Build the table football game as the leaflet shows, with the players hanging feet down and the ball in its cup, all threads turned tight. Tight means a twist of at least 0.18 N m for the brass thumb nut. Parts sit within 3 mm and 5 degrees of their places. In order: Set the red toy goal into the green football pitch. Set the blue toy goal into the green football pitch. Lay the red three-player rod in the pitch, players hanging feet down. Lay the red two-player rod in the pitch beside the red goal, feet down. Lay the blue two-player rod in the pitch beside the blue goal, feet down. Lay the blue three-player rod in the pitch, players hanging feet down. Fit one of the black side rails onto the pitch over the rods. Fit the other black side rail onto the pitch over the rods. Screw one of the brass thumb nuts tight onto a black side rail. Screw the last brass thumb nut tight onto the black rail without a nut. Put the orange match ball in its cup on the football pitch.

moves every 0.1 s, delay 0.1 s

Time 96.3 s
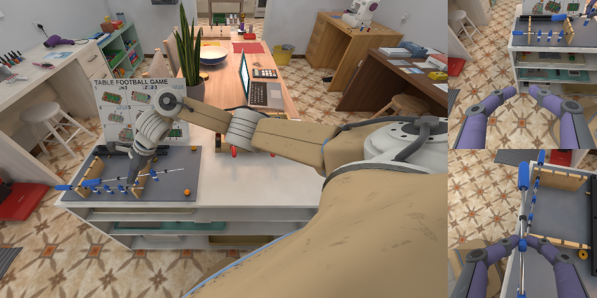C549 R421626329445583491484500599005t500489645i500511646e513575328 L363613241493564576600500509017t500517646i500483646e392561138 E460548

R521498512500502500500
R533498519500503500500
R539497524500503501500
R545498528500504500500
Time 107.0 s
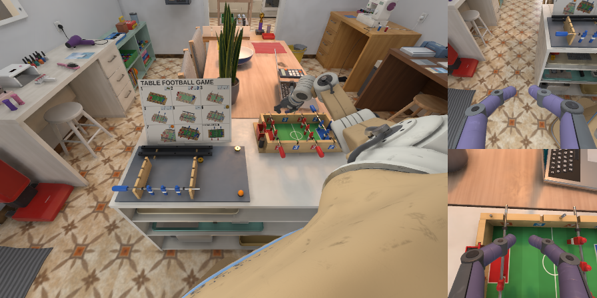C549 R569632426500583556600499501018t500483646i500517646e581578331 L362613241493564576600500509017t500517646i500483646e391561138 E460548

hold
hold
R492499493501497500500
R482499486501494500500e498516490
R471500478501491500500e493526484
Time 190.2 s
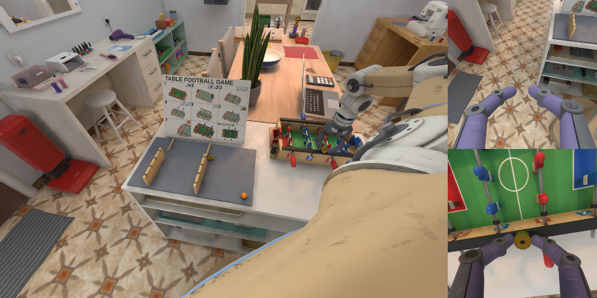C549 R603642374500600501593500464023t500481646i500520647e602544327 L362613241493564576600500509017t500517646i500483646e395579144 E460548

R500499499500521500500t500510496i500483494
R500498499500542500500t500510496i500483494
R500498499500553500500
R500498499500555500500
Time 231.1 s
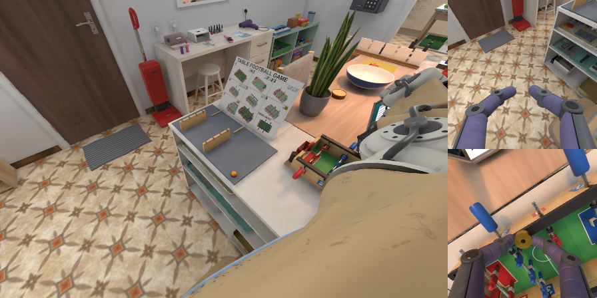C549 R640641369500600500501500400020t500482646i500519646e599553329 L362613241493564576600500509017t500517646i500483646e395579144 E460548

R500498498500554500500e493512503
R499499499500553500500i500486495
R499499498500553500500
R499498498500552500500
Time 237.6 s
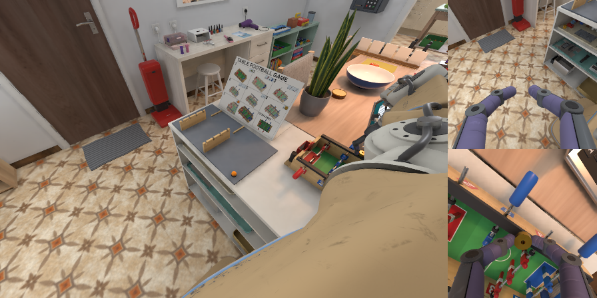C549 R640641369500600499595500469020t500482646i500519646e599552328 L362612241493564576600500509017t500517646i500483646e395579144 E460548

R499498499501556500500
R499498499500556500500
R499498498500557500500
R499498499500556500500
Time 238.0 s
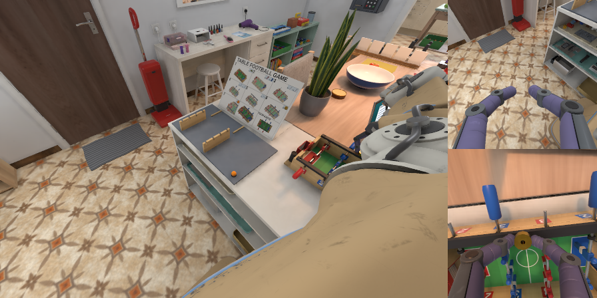C549 R640642369500600500544500410019t500483645i500518646e599553329 L362612241493564576600500509017t500517646i500483646e395579144 E460548

R499498499500555500500
R499498499500555500500
R499498499500556500500
R499498498500557500500
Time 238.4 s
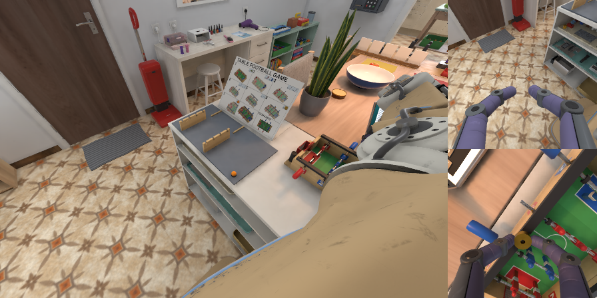C549 R640641369500600500465500406019t500483645i500518646e597556329 L362612241493564576600500509017t500517646i500483646e395579144 E460548

R499498499500556500500
R499498499501556500500e499501500
R499498499501556500500
R499498499500556500500e500500500
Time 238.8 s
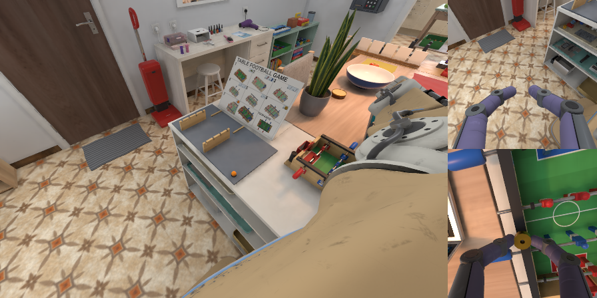C549 R640642369500600500407500462019t500482646i500518646e595559330 L362612241493564576600500509017t500517646i500483646e395579144 E460548

R499498499500555500500e501498500
R499498499500557500500
R499498499500556500500e501499499
R499498499500556500500
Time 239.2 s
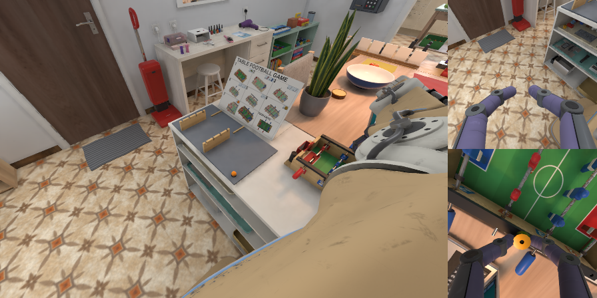C549 R640642369500600500409500542019t500481646i500517646e595559330 L362613241493564576600500509017t500517646i500483646e395579144 E460548

R499498499501556500500e501499499
R500498499501555500500
R499498499500556500500e500500500
R499498499500556500500e501498500
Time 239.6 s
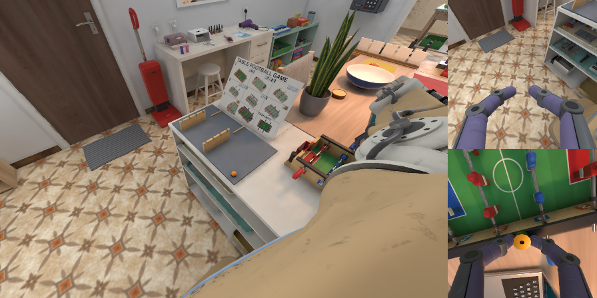C549 R640642369500600500469500595019t500482646i500517646e595560330 L362613241493564576600500509017t500517646i500483646e395579144 E460548

R499498499500557500500
R499498499501557500500e501499499
R499498499501557500500
R499498499500556500500
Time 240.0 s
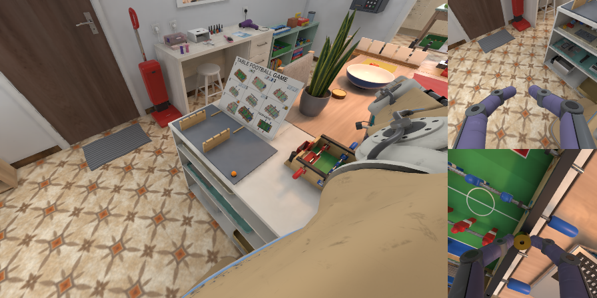C549 R640642369501600500548500588019t500482646i500517646e595559330 L362612241493564576600500509017t500517646i500483646e395579144 E460548

R500498499500553500500e501500499
R499498499501534500500
hold
R500498499500502500500
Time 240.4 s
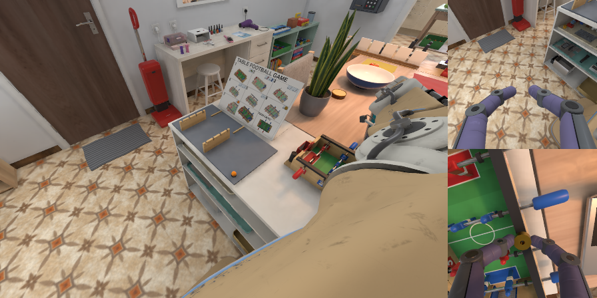C549 R640642369500600500593500537019t500482645i500518646e595559330 L362613241493564576600500509017t500517646i500483646e395579144 E460548

R500498499
hold
Rt500508497i500488496
R500498499500499500500t500503499i500496499
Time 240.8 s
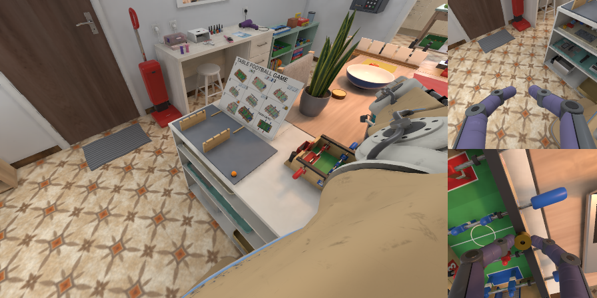C549 R640642369500600500594500535019t500482645i500518646e595559330 L362613241493564576600500509017t500517646i500483646e395579144 E460548

R500498499500494500500t500499500i500501500
R499498499500476500500t500497500i500503500
R500498499500458500500t500496500i500504500
R500498498500449501500e508487497
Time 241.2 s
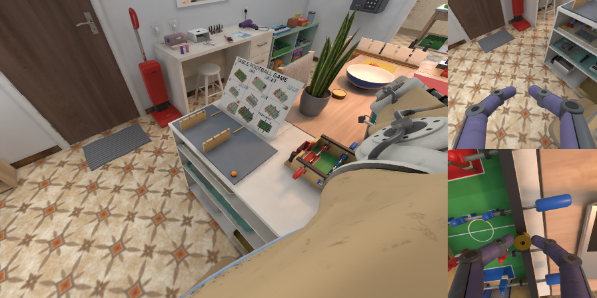C549 R640642369500600500583500556025t500480646i500521647e595559330 L362613241493564576600500509017t500517646i500483646e395579144 E460548

R500498498500448500500t500498500
R500498498501448500500t500499500
R500498499500448500500t500498500i500501500
R500498499500448500500
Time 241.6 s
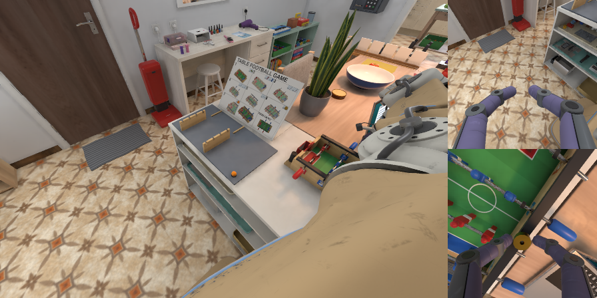C549 R640642369500600500521500598029t500477646i500523647e599554329 L362613241493564576600500509017t500517646i500483646e395579144 E460548

R500498499500447500500
R500498498500447500500
R500498499500447500500
R500499499500447500500
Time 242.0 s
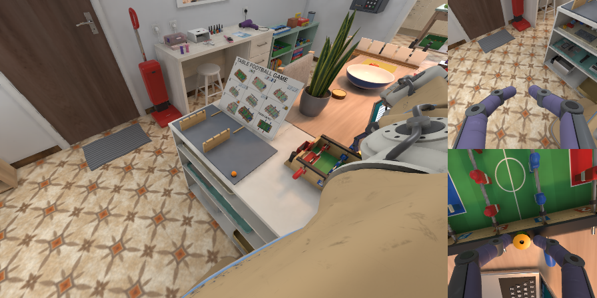C549 R640642369500600500447500585031t500476646i500523647e599552328 L362613241493564576600500509017t500517646i500483646e395579144 E460548

R500499499500446500500
R500498499500447500500
R500498499500447500500
R500498498500447500500
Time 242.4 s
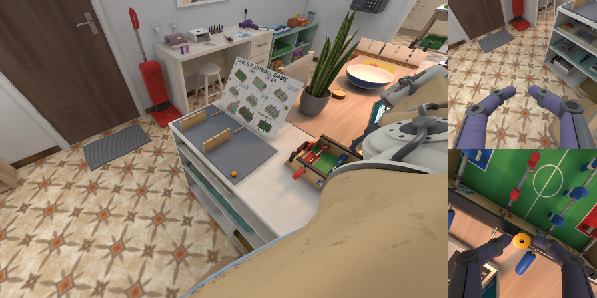C549 R640642369500600500403500523031t500476646i500523647e600552328 L362613241493564576600500509017t500517646i500483646e395579144 E460548

R499498498500447500500
R500498499500447500500e498503501
R500498499500448500500
R500499499500448500500
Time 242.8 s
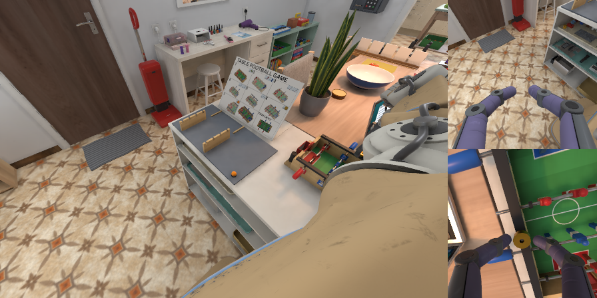C549 R640642369500600500414500449031t500476646i500523647e600552328 L362613241493564576600500509017t500517646i500483646e395579144 E460548

R500498499500447500500
R500498499500447500500e498503501
R500498499500447500500
R500499498500447500500
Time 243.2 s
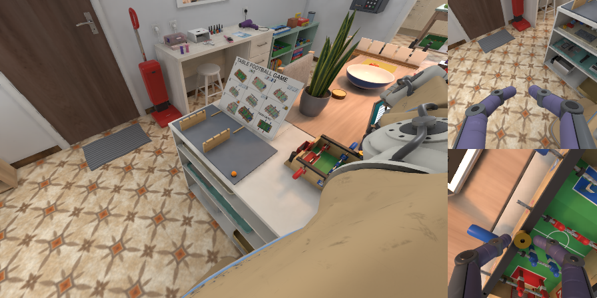C549 R640642369500600500475500403031t500476646i500523647e599552328 L362613241493564576600500509017t500517646i500483646e395579144 E460548

R499499498500447500500
R500498499501448500500
R500498499500447500500e499501500
R500498499500448500500
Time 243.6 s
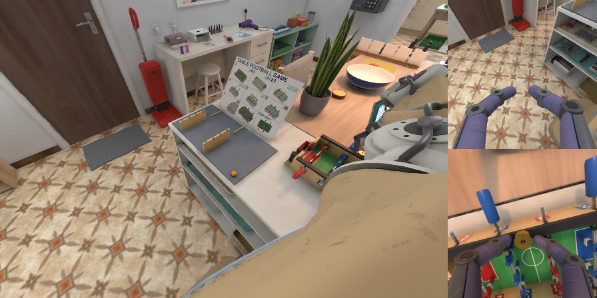C549 R640642369500600500549500413031t500476646i500524647e600551328 L362613241493564576600500509017t500517646i500483646e395579144 E460548

R500498499500451500500t500504500i500495500
R500498498500468500500
R500498498500485500500t500504500i500495500
R500498499500494501500t500504500i500495500
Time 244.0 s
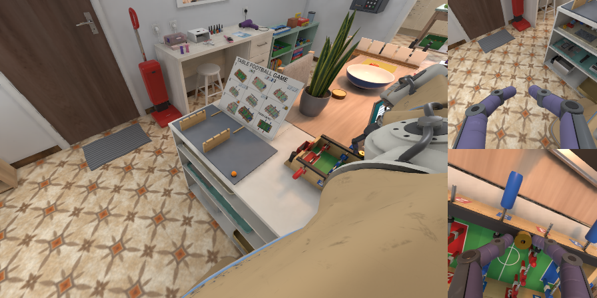C549 R640642369501600500589499454025t500479646i500520647e600551328 L362613241493564576600500509017t500517646i500483646e395579144 E460548

R500498499500497501500t500504501i500499500
R500499499500497500500t500504500
R499499499500501500500t500502499i500495498
R500499499500520500500t500505497i500488496
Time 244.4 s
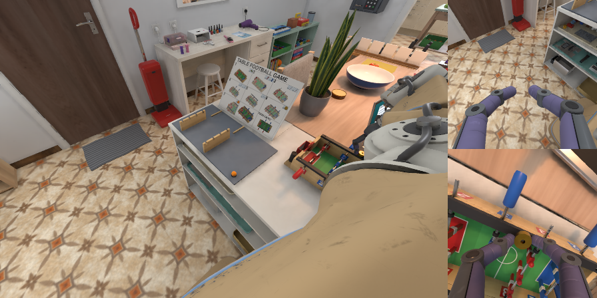C549 R640642369500600499591500459022t500482646i500520647e600552328 L362613241493564576600500509017t500517646i500483646e395579144 E460548

R500498499500540500500t500509496i500481493
R500498499501551500500e498505501
R499498499501553499500t500510497
R499498499500554500500
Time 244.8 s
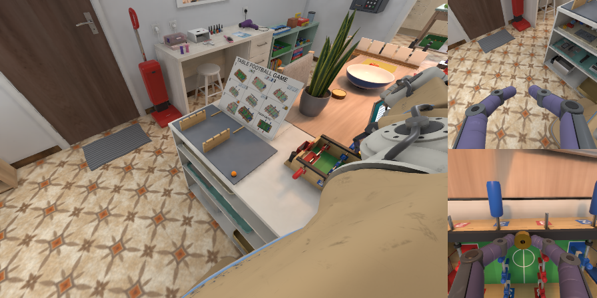C549 R640642369500600500554500416019t500482645i500518646e599553328 L362613241493564576600500509017t500517646i500483646e395579144 E460548

R499498499500554500500
R500498499500554500500
R499498499500553500500
R499498499500553500500
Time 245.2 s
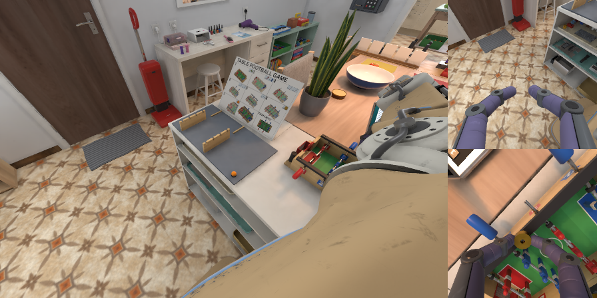C549 R640642369500600500478500402019t500482646i500518647e597556329 L362613241493564576600500509017t500517646i500483646e395579144 E460548

R499498498500554500500
R499498499500554500500
R499498499500553500500e500500500
R499498499500553500500
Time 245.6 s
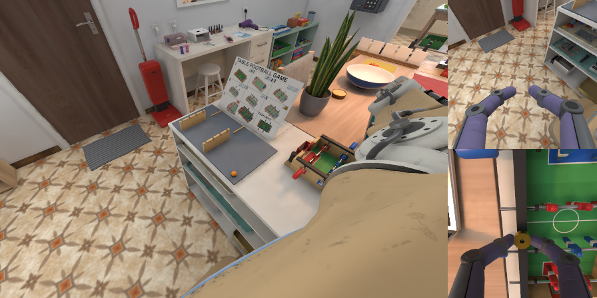C549 R640642369500600500415500447019t500482646i500517646e595560330 L362613241493564576600500509017t500517646i500483646e395579144 E460548

R499498499500553500500e502497499
R500498499500554500500
R500498499501555500500
R499498499501554500500e500500500
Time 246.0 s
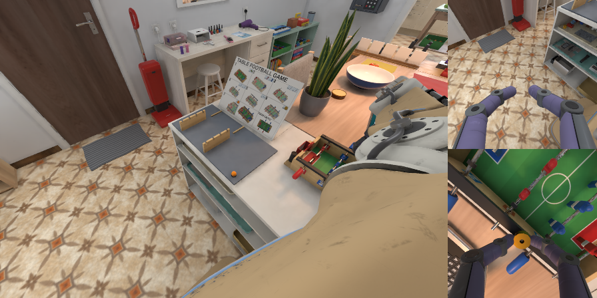C549 R640642369500600500402500522019t500482646i500517646e595559330 L362613241493564576600500509017t500517646i500483646e395579144 E460548

R499498498500553500500
R499498499500554501500t500511495i500485494e502497499
R500498499500553500500
R499498498500553500500
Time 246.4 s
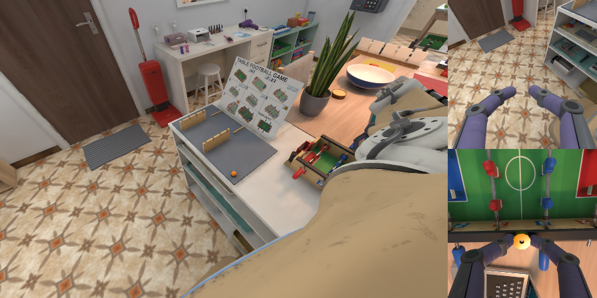C549 R640642369500600500447500585019t500481646i500517646e595559330 L362613241493564576600500509017t500517646i500483646e395579144 E460548

R499498498500554500500e501499500
R499498499501554500500
R499498499501553500500e501498500
R499498499500553500500
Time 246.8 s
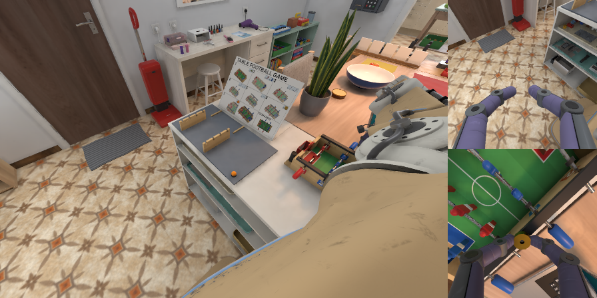C549 R640642369500600500522500597019t500482645i500517646e595559330 L362612241493564576600500509017t500517646i500483646e395579144 E460548

R499498499500553500500
R499498499500553500500e501497500
R499498499500550500500
R499498499501532500500
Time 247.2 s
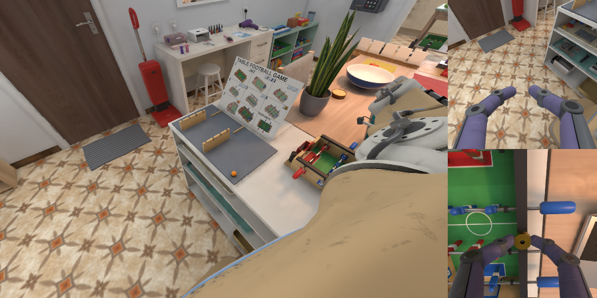C549 R640642369500600499584500554019t500482645i500518647e595560330 L362613241493564576600500509017t500517646i500483646e395579144 E460548

R499498499501512500500
hold
hold
R499498499500498500500t500508497i500488496
